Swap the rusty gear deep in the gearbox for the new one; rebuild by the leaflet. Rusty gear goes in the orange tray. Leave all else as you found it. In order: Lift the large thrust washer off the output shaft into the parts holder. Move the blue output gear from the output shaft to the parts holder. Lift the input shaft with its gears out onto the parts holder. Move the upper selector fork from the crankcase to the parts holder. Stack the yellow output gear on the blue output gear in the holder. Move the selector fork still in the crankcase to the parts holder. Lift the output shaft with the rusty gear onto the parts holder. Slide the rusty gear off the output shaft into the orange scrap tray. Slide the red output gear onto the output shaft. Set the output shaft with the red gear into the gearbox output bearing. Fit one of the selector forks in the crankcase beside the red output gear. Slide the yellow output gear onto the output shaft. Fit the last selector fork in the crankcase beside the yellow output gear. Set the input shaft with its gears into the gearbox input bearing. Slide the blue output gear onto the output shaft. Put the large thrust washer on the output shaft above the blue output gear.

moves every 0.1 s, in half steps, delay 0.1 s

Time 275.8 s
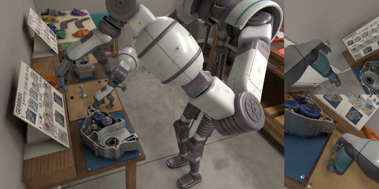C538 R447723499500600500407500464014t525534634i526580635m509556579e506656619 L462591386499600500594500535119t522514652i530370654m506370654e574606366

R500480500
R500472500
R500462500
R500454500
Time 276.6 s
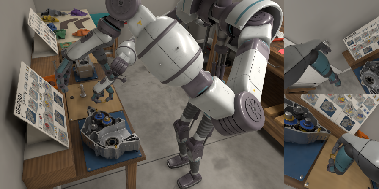C538 R447707499500600500407500464014t525534634i526580636m509556579e503650621 L462591386499600500594500535119t522514652i530370654m506370654e574606366

R502430456
R505446430e465498435
R506466410e467506415
R504478399e471512403
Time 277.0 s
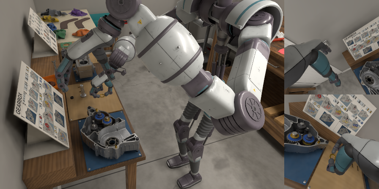C538 R448691489500600500407500464014t525534634i526580636m509556579e495649609 L462591386499600500594500535119t522514652i530370654m506370654e574606366

R505484395e476514398
R506486397e480512399
R507490406e486508408
R507500418e492506421
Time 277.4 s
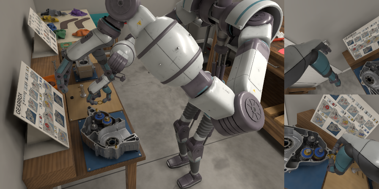C538 R449688467500600501407501464014t525534634i526580636m509556579e491651588 L462591386499600500594500535119t522514652i530370654m506370654e574606366

R503516448
R502526476
R501522496
hold
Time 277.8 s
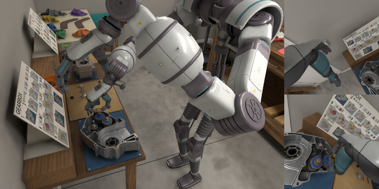C538 R450691458500600501407501464014t525534634i526580636m509556579e491652581 L462591386499600500594500535119t522514652i530370654m506370654e574606366

hold
R500500500498500500500
hold
hold
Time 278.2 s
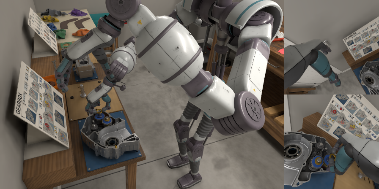C538 R449692458500600500407500464014t525534634i526580636m509556579e491653581 L462591386499600500594500535119t522514652i530370654m506370654e574606366

hold
R500502502502500500500
R498504502504500499500
R496508499504500499500
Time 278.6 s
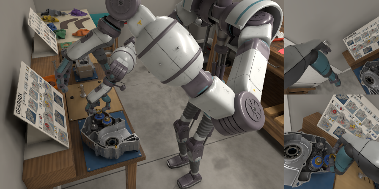C538 R449692458500600501407500464014t525534634i526580636m509556579e491653581 L462591386499600500594500535119t522514652i530370654m506370654e574606366

R496510499
R498512500502500500500
R500512502
R500510500
